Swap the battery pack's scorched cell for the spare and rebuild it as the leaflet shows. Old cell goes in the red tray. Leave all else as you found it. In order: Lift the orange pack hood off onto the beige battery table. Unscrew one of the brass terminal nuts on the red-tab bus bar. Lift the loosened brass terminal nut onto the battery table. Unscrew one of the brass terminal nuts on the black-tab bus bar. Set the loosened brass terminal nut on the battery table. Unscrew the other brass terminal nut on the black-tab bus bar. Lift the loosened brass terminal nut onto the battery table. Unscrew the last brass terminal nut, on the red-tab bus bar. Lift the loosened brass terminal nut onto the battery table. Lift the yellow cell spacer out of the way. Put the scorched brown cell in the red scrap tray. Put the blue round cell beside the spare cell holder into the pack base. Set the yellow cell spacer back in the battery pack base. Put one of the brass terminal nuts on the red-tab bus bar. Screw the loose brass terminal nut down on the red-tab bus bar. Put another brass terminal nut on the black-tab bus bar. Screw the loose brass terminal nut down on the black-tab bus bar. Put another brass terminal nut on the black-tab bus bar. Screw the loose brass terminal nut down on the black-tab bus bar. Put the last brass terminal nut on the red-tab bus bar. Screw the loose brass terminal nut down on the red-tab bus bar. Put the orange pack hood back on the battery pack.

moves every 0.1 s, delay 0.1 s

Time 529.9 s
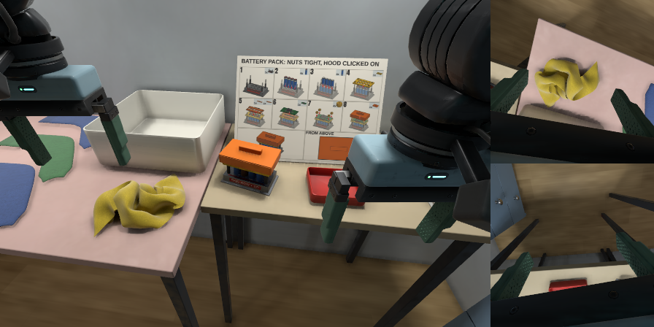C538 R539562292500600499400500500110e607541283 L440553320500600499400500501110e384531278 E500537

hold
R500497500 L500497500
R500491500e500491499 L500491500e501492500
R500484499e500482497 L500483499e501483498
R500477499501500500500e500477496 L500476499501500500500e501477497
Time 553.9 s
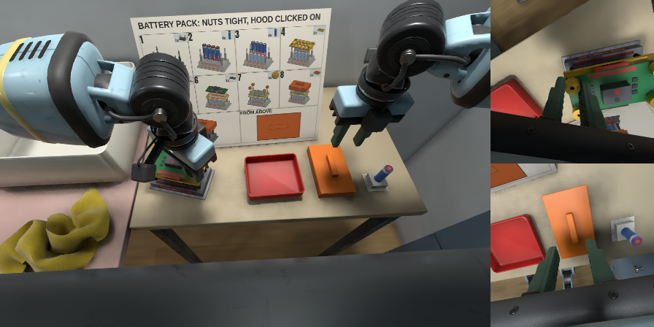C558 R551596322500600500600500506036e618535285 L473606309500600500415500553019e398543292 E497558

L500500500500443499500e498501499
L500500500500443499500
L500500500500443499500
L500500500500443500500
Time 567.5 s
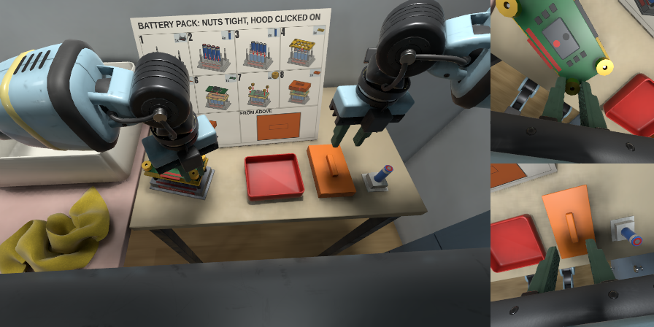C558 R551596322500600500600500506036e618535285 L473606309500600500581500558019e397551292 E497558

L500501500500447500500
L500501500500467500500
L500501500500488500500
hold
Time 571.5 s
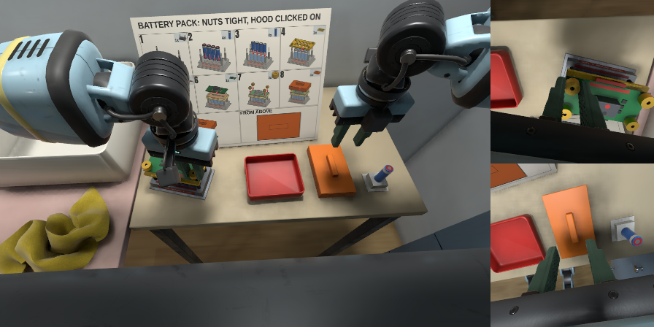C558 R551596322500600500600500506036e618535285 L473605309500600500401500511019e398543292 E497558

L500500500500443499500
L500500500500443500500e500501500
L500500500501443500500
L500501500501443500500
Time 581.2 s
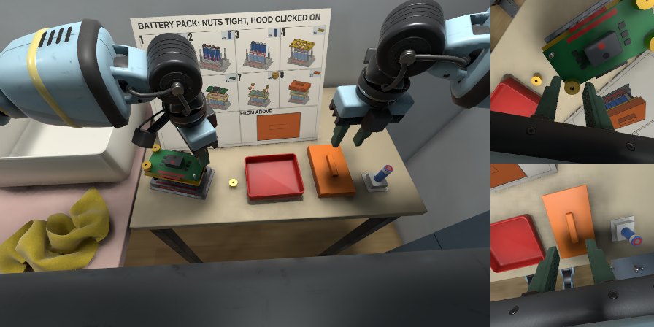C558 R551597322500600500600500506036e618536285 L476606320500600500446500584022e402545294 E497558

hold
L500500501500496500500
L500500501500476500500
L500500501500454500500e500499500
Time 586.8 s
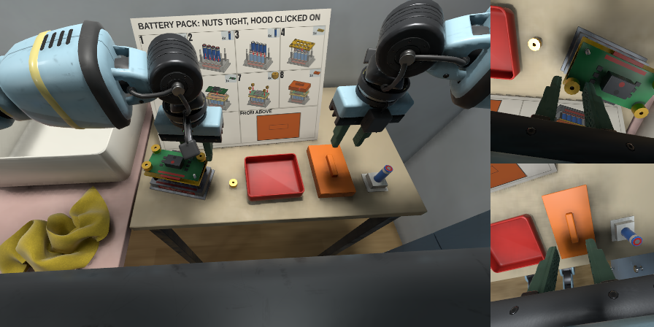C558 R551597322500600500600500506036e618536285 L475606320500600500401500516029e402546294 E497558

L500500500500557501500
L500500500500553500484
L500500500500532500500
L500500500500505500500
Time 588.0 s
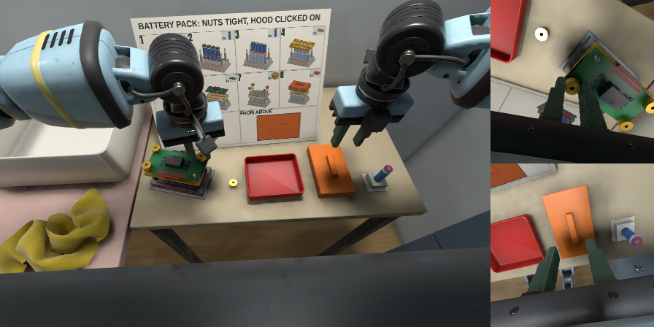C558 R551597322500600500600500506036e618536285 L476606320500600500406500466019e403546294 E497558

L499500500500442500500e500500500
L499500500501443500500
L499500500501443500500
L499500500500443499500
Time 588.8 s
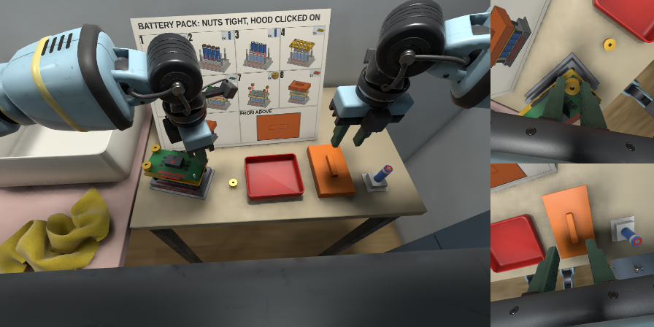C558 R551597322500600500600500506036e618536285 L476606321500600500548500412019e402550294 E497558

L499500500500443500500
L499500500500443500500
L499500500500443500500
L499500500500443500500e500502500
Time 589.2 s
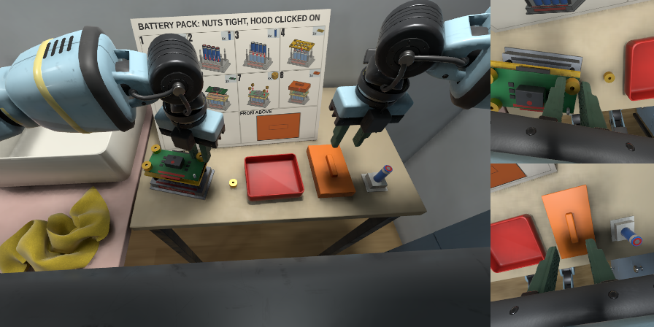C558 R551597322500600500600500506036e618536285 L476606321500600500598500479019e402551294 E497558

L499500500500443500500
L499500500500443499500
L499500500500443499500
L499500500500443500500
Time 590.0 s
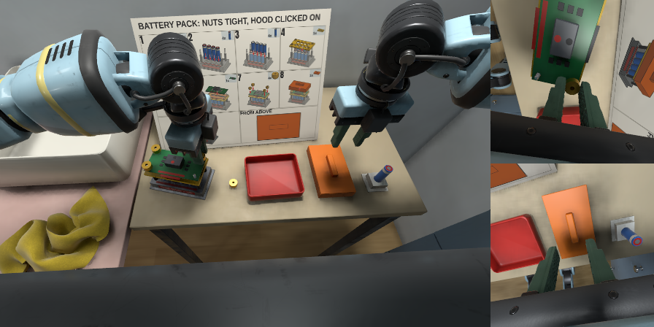C558 R551597322500600500600500506036e618535285 L476606321500600500513500599019e403555294 E497558

L499501500500498500500
hold
hold
L500501500500524500514
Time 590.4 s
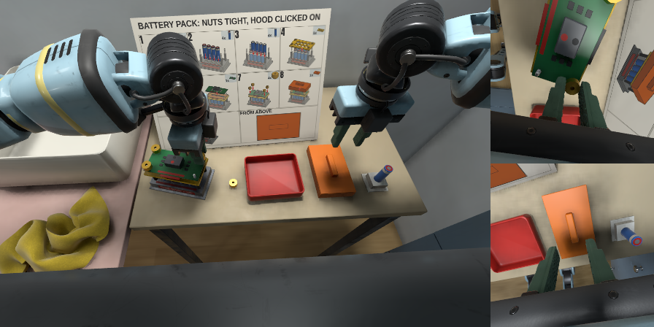C558 R551596322500600500600500506036e618536285 L476606320500600500508500600019e403555294 E497558

L500501500500549500510
L500500500500558501500
L500499500500557501500
L500500500500557500500
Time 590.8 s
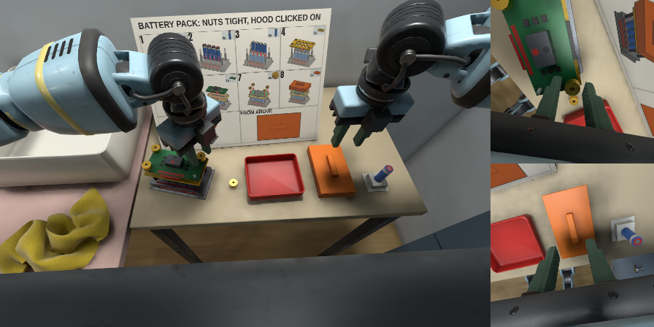C558 R551596322500600500600499506036e619536285 L476606321500600500569500572029e403553294 E497558

L500500500500557500500
L500500500500557500500e500491501
L501500500500557500500
L500500500500558500500
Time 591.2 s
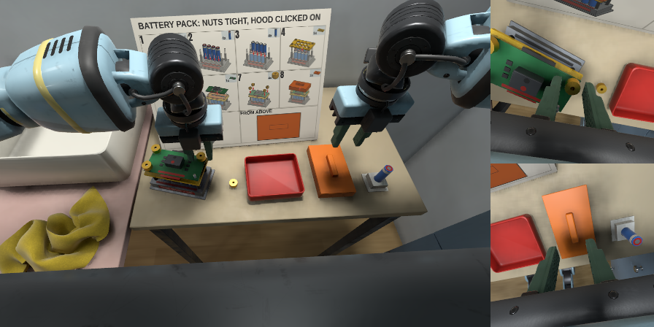C558 R551597322500600500600499506036e618536285 L476606321500600500600500495029e403551294 E497558

L500500500500558500500
L500499500500557501500
L500499500500557501500
L500500500500557500500
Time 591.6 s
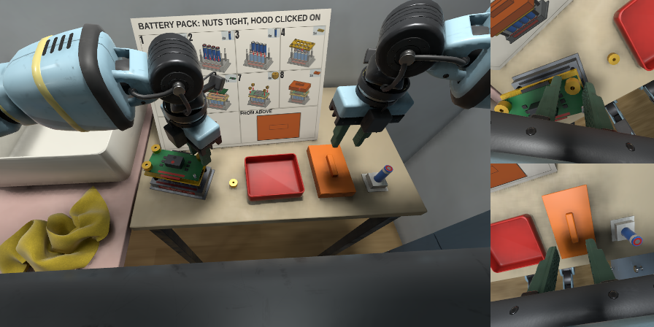C558 R551597322500600500600499506036e618536285 L476606321500600500561500421029e403550294 E497558

L500500500500557500500
L500500500500558501500e501494501
L500500500500558501500
L500500500499557500500
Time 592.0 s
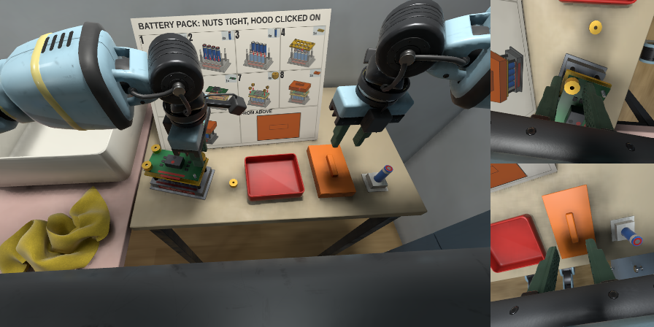C558 R551597322500600500600499506036e618536285 L476606321500600500479500402029e403548294 E497558

L500500500499557500500
L500500500500557500500
L500500500500557500500
L500500500500557501500e501493501
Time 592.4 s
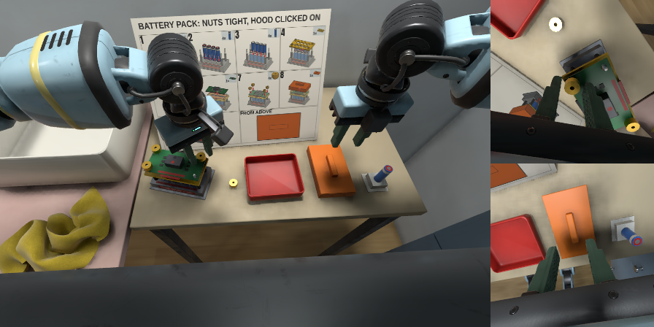C558 R551597322500600500600500506036e618536285 L476606321500600500412500452029e402547294 E497558

L500500500500558501500
L500500500500558500500
L500500500500557500500
L500500500500557501500
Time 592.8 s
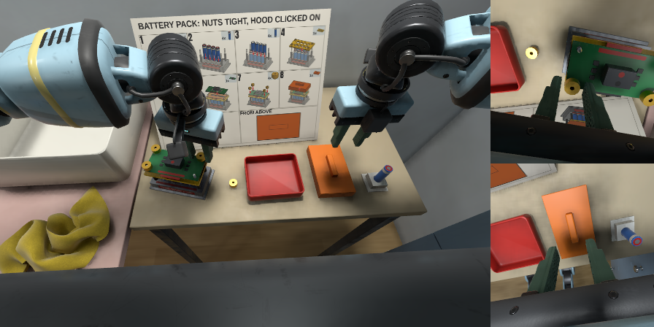C558 R551597322500600500600500506036e618536285 L475606321500600500407500537029e402545294 E497558

L500500500500553501484
L500500500500532500500
L500500500500505500500
L500500500500476500500
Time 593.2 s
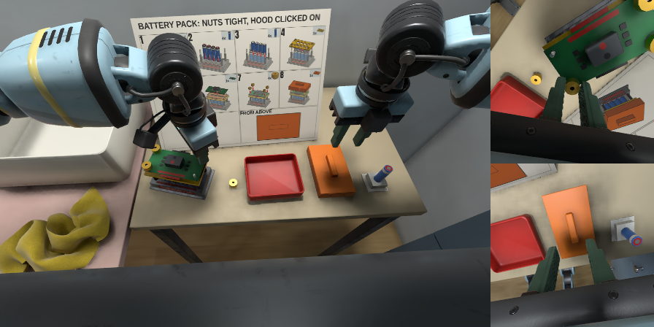C558 R551597322500600500600500506036e618536285 L476606321500600500443500583019e402545294 E497558

L500500500500454500500e500499500
L500500500500445500492
L500500500500443499500
L500500500500443499500
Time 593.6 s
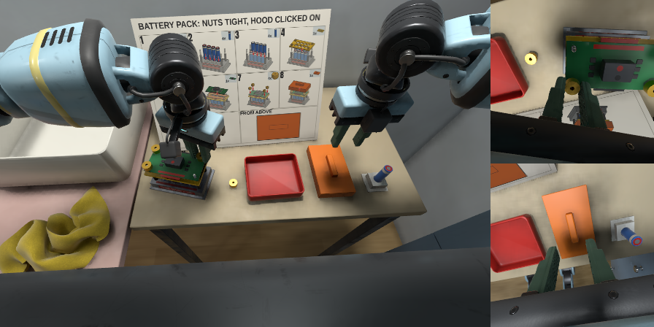C558 R551597322500600500600500506036e618536285 L476606321500600500405500530019e403545295 E497558

L500500500500443499500
L500500500500442500500
L500500500500443500500e500500500
L499500500500443499500
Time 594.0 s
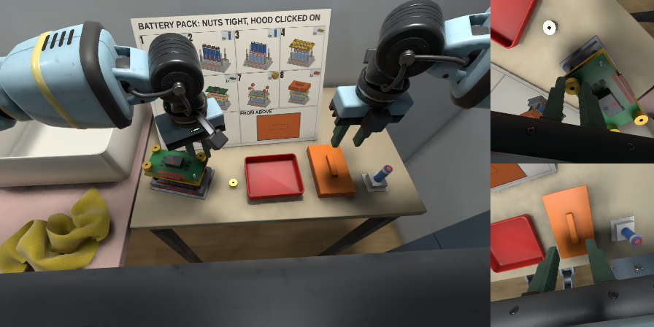C558 R551597322500600500600500506036e618536285 L476606321500600500416500446019e403547294 E497558

L499500500500443499500
L499500500500443500500
L499500500501443500500
L499500500501442500500
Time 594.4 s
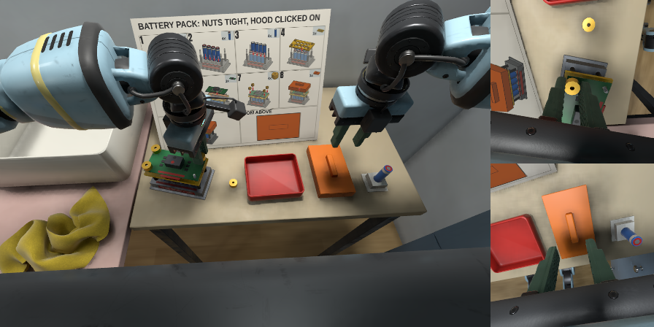C558 R551597322500600500600500506036e618536285 L476606321500600500485500401019e402548294 E497558

L499500500500443500500e500501500
L500500500500443500500
L500500500500443500500
L499500500500443500500
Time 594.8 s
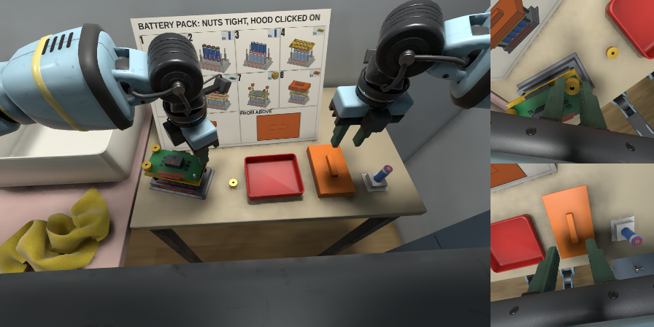C558 R551597322500600500600500506036e618536285 L476606321500600500566500424019e402549294 E497558

L499500500500443500500
L499500500500443499500e498502499
L500500500501443499500
L499500500500443500500
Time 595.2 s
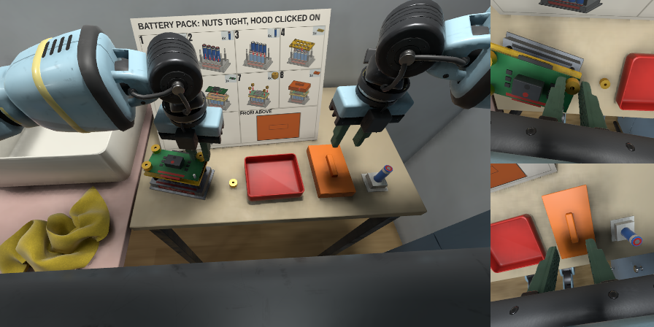C558 R551597322500600500600500506036e618536285 L476606321501600500600499500019e402551294 E497558

L499500500500443500500
L499501500500443500500
L499501500500443500500e501503500
L499501500500443500500
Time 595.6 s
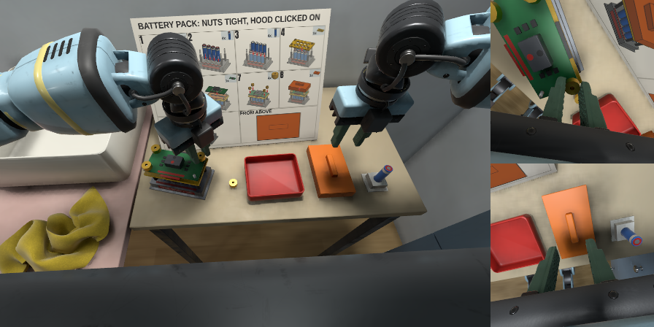C558 R551597322500600500600500506036e618536285 L476606321500600500565500576019e402553294 E497558

L499501500500446500500
L499501500500466500500
hold
hold
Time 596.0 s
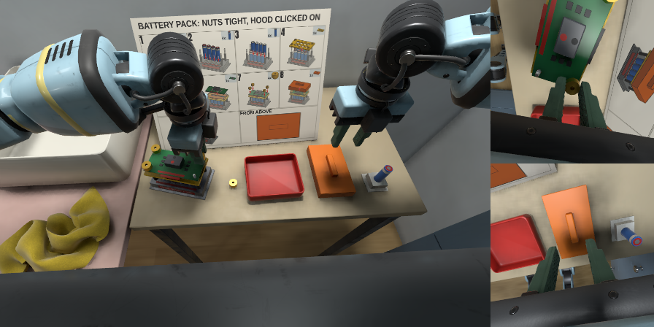C558 R551597322500600500600500506036e618536285 L476606320500600500509500600019e403555294 E497558

hold
L499501500500524500515
L499501500500548500510
L500500500500557500500
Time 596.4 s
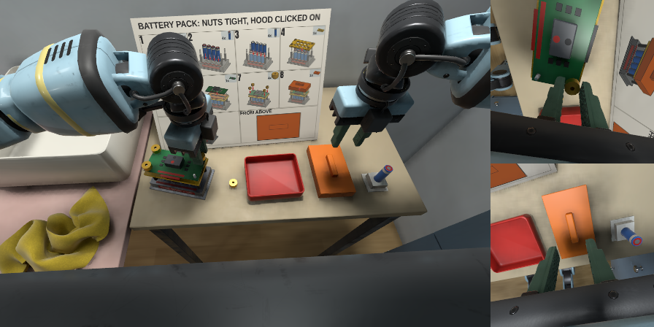C558 R551597322500600500600500506036e618536285 L475606320500600500532500595028e403555294 E497558

L501499500500558500500e500491501
L501500500500558501500
L500500500500558501500
L500500500500557500500
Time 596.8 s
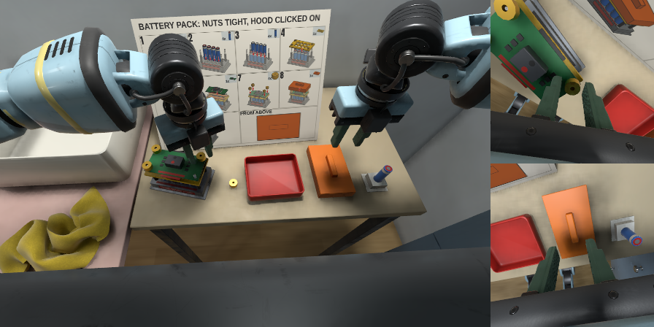C558 R551597322500600500600500506036e618536285 L476606321500600500593500537029e403552294 E497558

L500500500500557500500
L500500500500557500500
L500500500500557500500
L500500500500557501500
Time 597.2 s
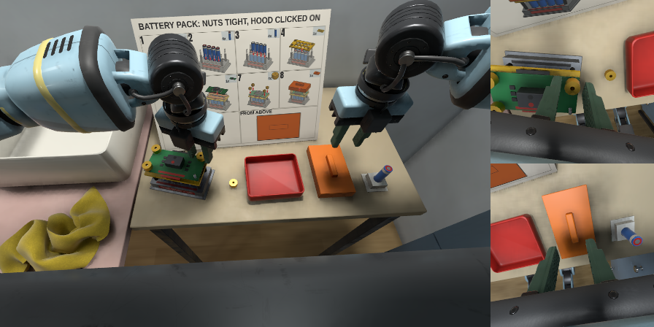C558 R551597322500600500600500506036e618536285 L476606321500600500588500453029e402551294 E497558

L500500500500558501500e500493501
L500499500500557500500
L500499500500557500500
L500500500500558500500
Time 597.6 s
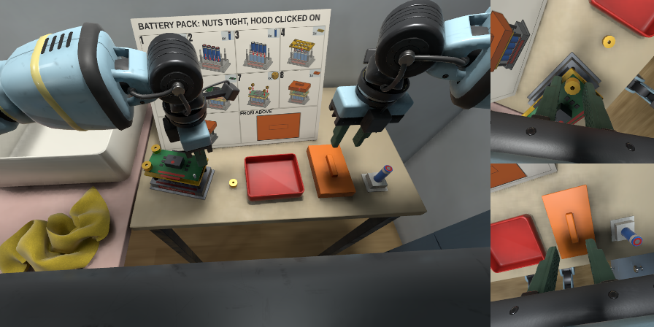C558 R551597322500600500600500506036e618536285 L475606321500600500522500402029e402549294 E497558

L500500500500558501500
L500500500500557501500
L500500500499557501500
L500500500499557500500e501494501
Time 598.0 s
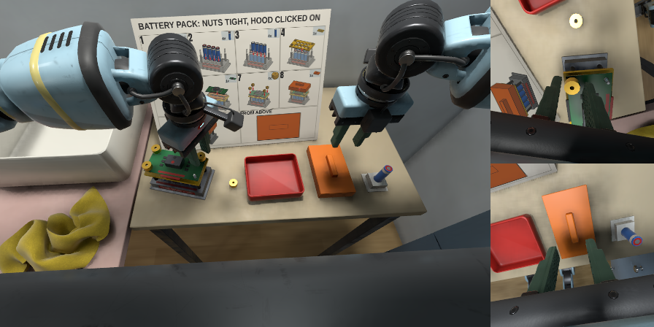C558 R551597322500600500600500506036e618536285 L476606321500600500440500420029e402548294 E497558

L500500500500557500500
L500500500500557500500
L500500500500557501500
L500500500500558501500
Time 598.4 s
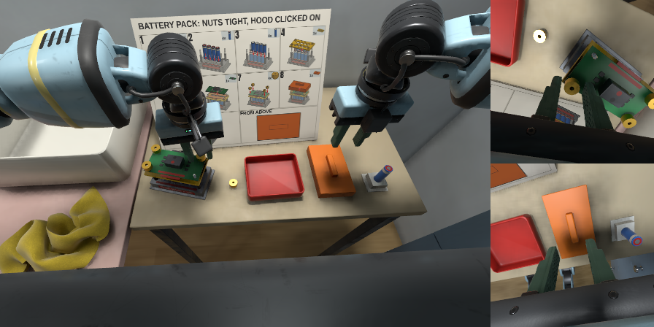C558 R551597322500600500600500506036e618536285 L476606321500600500400500494029e402546294 E497558

L500500500500558500500
L500500500500557500500
L500500500500553501484e501495501
L500500500500532501500
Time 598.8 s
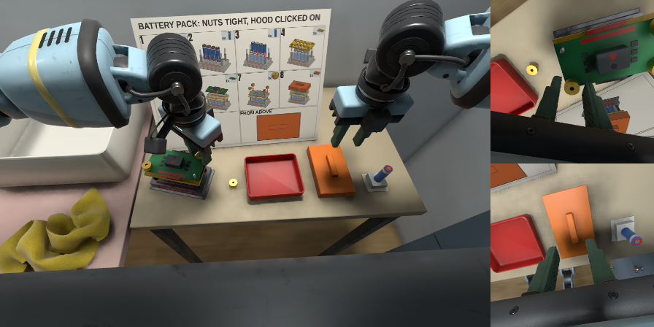C558 R551597322500600500600499506036e618536285 L476606321500600500430500571029e402545294 E497558

L500500500500505500500
L500500500500476500500
L500500500500454500500
L500500500500444499492
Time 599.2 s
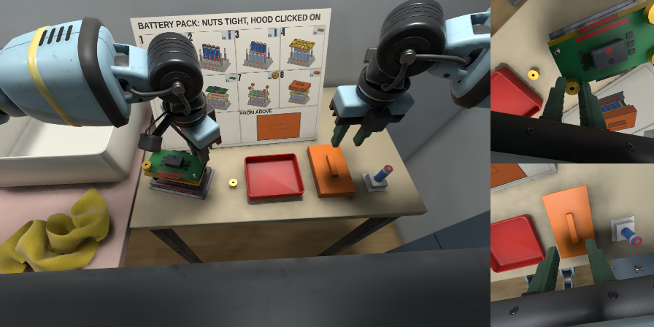C558 R551596322500600500600500506036e619535285 L476606320500600500425500566019e403544295 E497558

L500500500500443499500
L500500500500443499504e500500500
L500500500500443499500
L500500500500443499500
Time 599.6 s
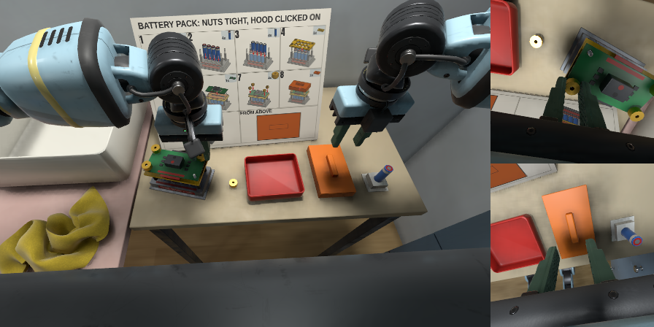C558 R551596322500600500600500506036e618535285 L476606320500600500401500487018e402545294 E497558

L500500500500443499500
L499500500500443500500
L499500500500443500500
L499500500500443500500
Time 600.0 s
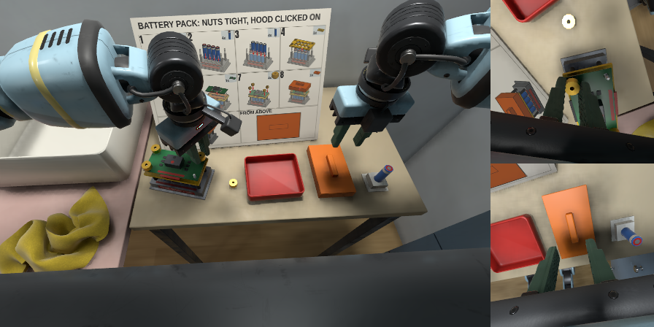C558 R551596322500600500600500506036e618535285 L476606320500600500445500416018e402547294 E497558

L499500500501443500500e501500500
L499500500501443500500
L499500500500443499500
L499500500500443499500
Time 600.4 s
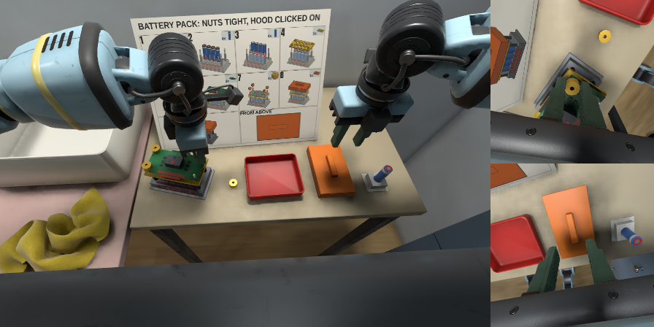C558 R551597322500600500600500506036e618536285 L476606321500600500528500404018e402548294 E497558

L499500500500443500500
L499500500500442500500e501501500
L499500500500443500500
L499500500500443500500
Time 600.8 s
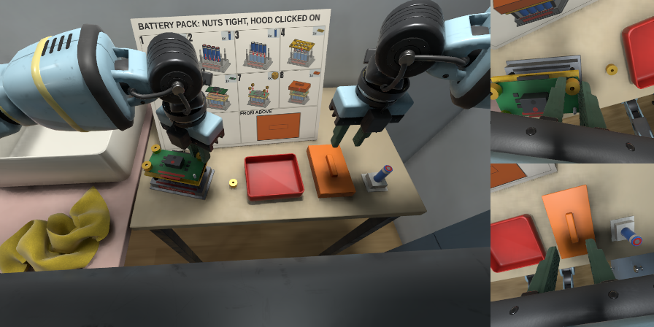C558 R551597322500600500600500506036e618536285 L476606321500600500591500459018e402550294 E497558

L499500500500443500500
L500500500500443500500
L500500500500443500500
L500501500500443499500e500502500
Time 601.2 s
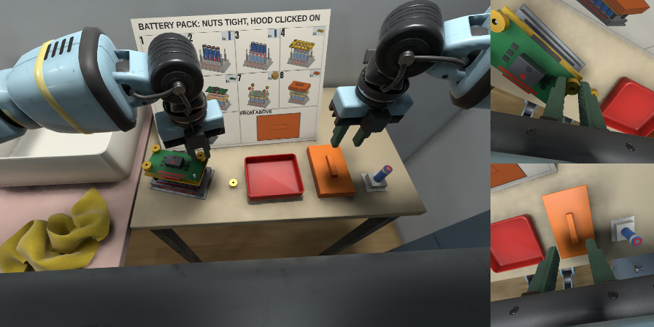C558 R551597322500600500600500506036e618536285 L476606321500600500591500542018e403552294 E497558

L500501500500443499500
L500501500500443500500
L500501500500446500500
L500501500500466500500
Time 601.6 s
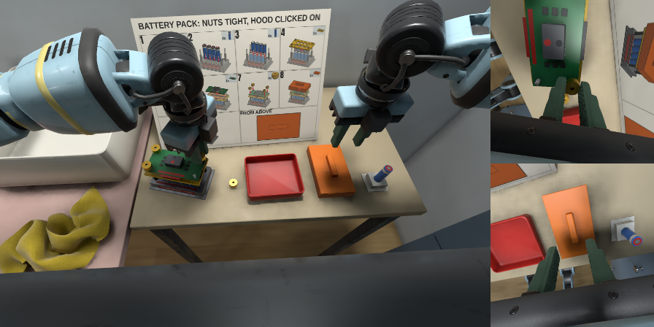C558 R551597322500600500600500506036e618536285 L476606321500600500528500596018e403554294 E497558

hold
hold
hold
L500501500500524500514
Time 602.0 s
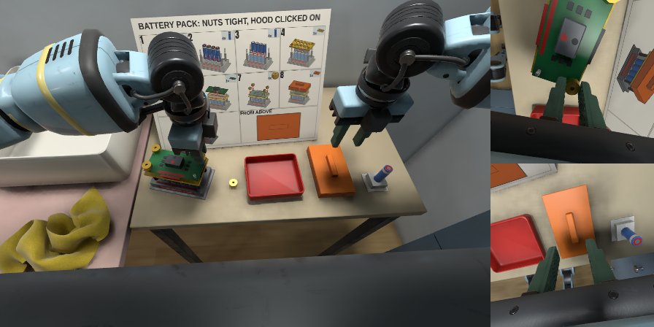C558 R551597322500600500600500506036e618536285 L476606321500600500509500600018e403555294 E497558

L500501500500548500511
L500501500500557500500
L500499500500557500500e499492501
L500499500500557500500
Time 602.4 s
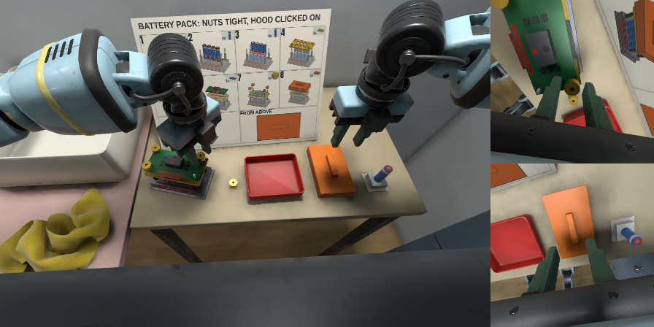C558 R551597322500600500600500506036e618536285 L476606321500600500569500573029e403554294 E497558

L500500500500558500500
L500500500500558501500
L500500500500557501500
L500500500500557500500
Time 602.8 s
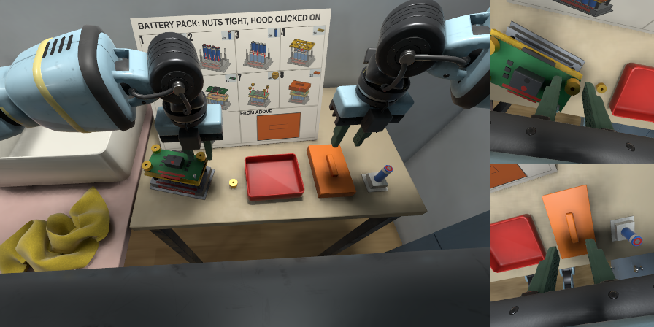C558 R551597322500600500600499506036e618536285 L476606320500600500600500494029e403551294 E497558

L500500500500557500500e499493500
L500499500500558500500
L500499500500557500500
L500501500500557501500
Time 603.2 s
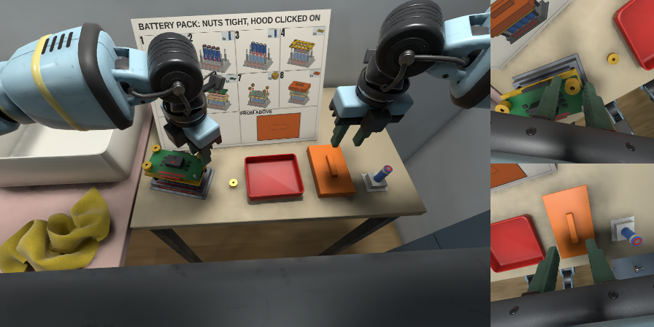C558 R551597322500600500600500506036e618536285 L476606321500600500560500420029e402549294 E497558

L500500500500557501500
L500500500500557500500
L500500500499558500500
L500500500500558501500
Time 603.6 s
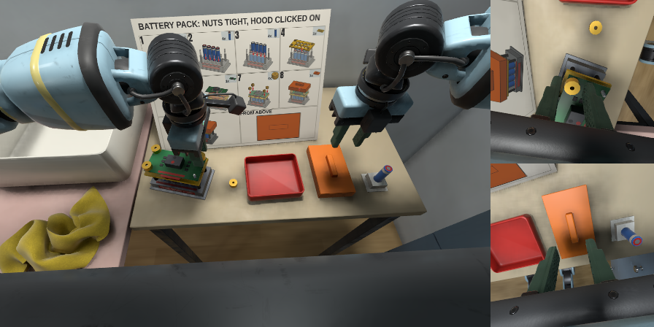C558 R551597322500600500600500506036e618536285 L475606321500600500479500402029e402548294 E497558

L500500500500557500500e500494501
L500500500500557500500
L500499500500557501500
L500499500500557501500
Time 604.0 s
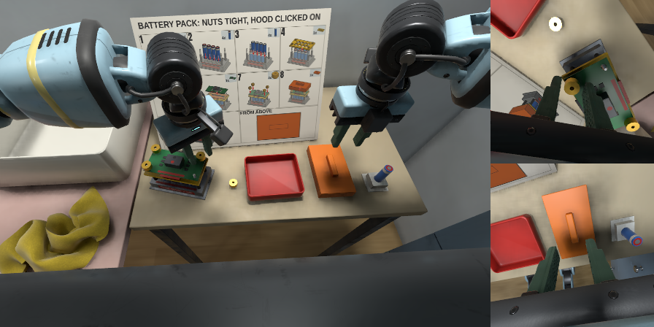C558 R551596322500600500600500506036e618536285 L475606320500600500412500453029e402546294 E497558

L500500500499558501500
L500500500499558500500
L500500500500557500500e500496500
L500500500500557500500
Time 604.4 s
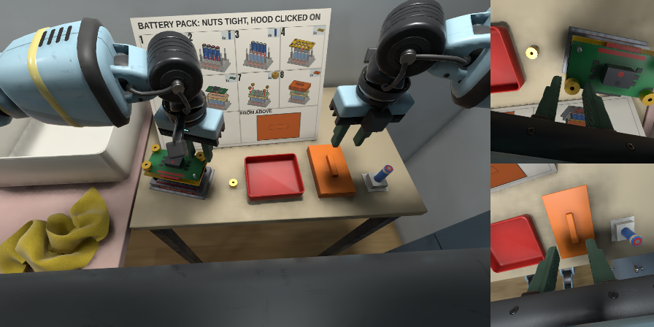C558 R551596322500600500600500506036e618535285 L476605320500600500407500537029e402546294 E497558

L500500500500553501484
L500501500500532501500
L500500500500505500500
L500500500500476500500
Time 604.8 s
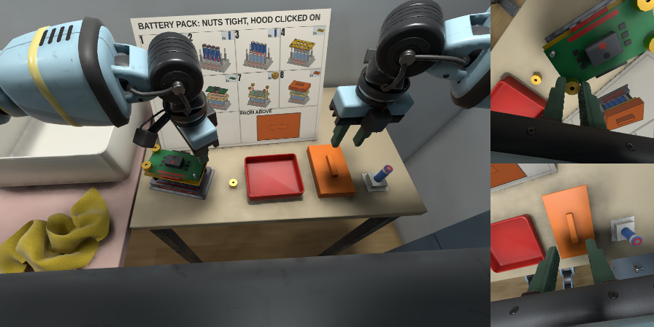C558 R551597322500600500600500506036e618536285 L476606321500600500444500583018e403545295 E497558

L500500500500454499500
L500500500500445499493e500500500
L500500500500443500504
L500500500500443500500
